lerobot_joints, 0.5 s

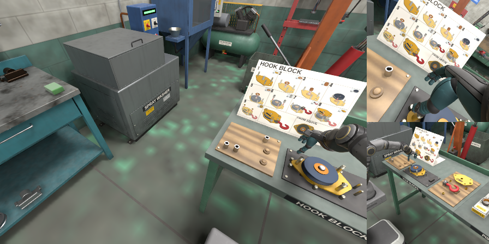R joints 39 18 40 99 -2 30 7, 564 11 88, 1 23 -97, 100 -9 -1, 55, tips 13 6 105, 21 74 106, 5 73 105. Torso joints 464. Base. Camera 9 202 571, 61 38 -69, 53 -85 0
{"j1.pos": 39.0, "j2.pos": 17.8, "j3.pos": 39.5, "j4.pos": 99.1, "j5.pos": -1.7, "j6.pos": 29.5, "j7.pos": 6.5, "grip.pos": 69, "thumb_x.pos": 12.9, "thumb_y.pos": 5.6, "thumb_z.pos": 104.6, "index_x.pos": 20.5, "index_y.pos": 73.6, "index_z.pos": 105.6, "middle_x.pos": 5.5, "middle_y.pos": 73.3, "middle_z.pos": 105.0, "t1.pos": 464.5, "forward.pos": 0.0, "left.pos": 0.0, "turn_left.pos": 0.0}

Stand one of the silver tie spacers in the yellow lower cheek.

{"j1.pos": 29.9, "j2.pos": 30.0, "j3.pos": 41.9, "j4.pos": 93.7, "j5.pos": 1.8, "j6.pos": 21.7, "j7.pos": 12.3, "grip.pos": 70, "thumb_x.pos": 13.0, "thumb_y.pos": 5.3, "thumb_z.pos": 104.5, "index_x.pos": 20.5, "index_y.pos": 73.8, "index_z.pos": 105.6, "middle_x.pos": 5.4, "middle_y.pos": 73.4, "middle_z.pos": 105.0, "t1.pos": 464.5, "forward.pos": -0.1, "left.pos": 0.1, "turn_left.pos": 0.0}
